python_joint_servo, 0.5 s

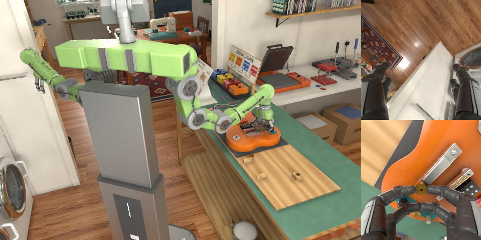R joints 40 14 35 62 137 130 14, 487 -518 81, 13 -3 -99, 18 98 0, 19, tips 19 -16 130, 18 19 130, -18 5 130, -18 -6 130. L joints 77 38 42 44 161 125 62, 331 791 305, 49 23 -84, -87 19 -45, 126, tips 18 74 147, 18 -74 147, -18 -74 147, -18 74 147. Torso joints 798. Base. Camera -885 -552 966, 79 31 -52, 33 -94 -5
right.servo_j([0.702, 0.238, 0.610, 1.081, 2.384, 2.276, 0.248])
right.gripper.move(0.019)
right.move_thumb(0.019, -0.016, 0.130)
right.move_index(0.018, 0.019, 0.130)
right.move_middle(-0.018, 0.005, 0.130)
right.move_ring(-0.018, -0.006, 0.130)
left.servo_j([1.338, 0.664, 0.726, 0.771, 2.818, 2.188, 1.074])
left.gripper.move(0.126)
left.move_thumb(0.018, 0.074, 0.147)
left.move_index(0.018, -0.074, 0.147)
left.move_middle(-0.018, -0.074, 0.147)
left.move_ring(-0.018, 0.074, 0.147)
torso.move(0.798)
base.move(0.000, 0.000, 0.000)

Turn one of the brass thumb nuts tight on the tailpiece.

right.servo_j([0.664, 0.296, 0.487, 1.168, 2.179, 2.344, 1.358])
right.gripper.move(0.004)
right.move_thumb(0.019, -0.003, 0.122)
right.move_index(0.018, -0.003, 0.118)
right.move_middle(-0.018, -0.013, 0.116)
right.move_ring(-0.018, 0.013, 0.116)
left.servo_j([1.337, 0.664, 0.725, 0.770, 2.818, 2.187, 1.075])
